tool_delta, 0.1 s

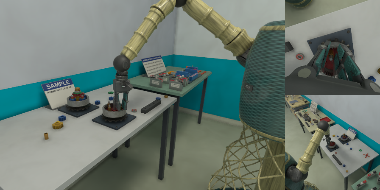R -104 383 912, -2 100 0, -90 -2 -44, 23. Base. Camera 483, 1 33 94, 100 -3 0

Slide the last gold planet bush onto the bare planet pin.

R500500492 B500500500
